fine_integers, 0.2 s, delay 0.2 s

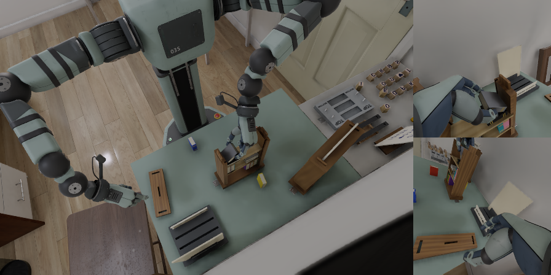R 440 -362 141, -17 26 -95, 82 58 1, 37, tips 13 5 105, 13 73 105, 5 36 62, -9 34 55. L 495 -28 226, 1 -56 -83, -100 -1 0, 24, tips 13 -14 105, 13 -63 105, 5 -38 52, -8 -36 47. Base. Camera 747 -186 891, -44 14 -89, 46 88 -9
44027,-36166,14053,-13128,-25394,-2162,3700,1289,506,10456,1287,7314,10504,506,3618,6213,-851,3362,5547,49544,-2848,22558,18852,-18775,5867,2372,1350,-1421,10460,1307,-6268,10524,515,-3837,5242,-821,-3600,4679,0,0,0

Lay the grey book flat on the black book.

44052,-36155,14040,-13129,-25395,-2157,3717,1289,538,10457,1290,7332,10504,507,3619,6224,-851,3362,5557,49640,-2911,21053,18616,-18811,5775,866,1466,-2817,10248,1468,-4928,10239,518,-3839,5233,-819,-3603,4671,-4,-14,1
